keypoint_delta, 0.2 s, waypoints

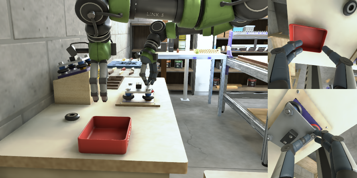R 66 220 1037, 0 100 1, 66 0 76, 9, tips 0 -13 145, 12 14 146, -12 12 146. L -87 159 608, 0 100 0, 1 0 100, 54, tips 0 36 145, 12 -35 146, -12 -35 146. Base. Camera 291, 0 24 97, 100 0 0

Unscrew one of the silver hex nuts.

R500500500517500502486499497t500512494i500491496m500492496 L500500500500500504500500495t500500500i500500500m500500500 B500500500
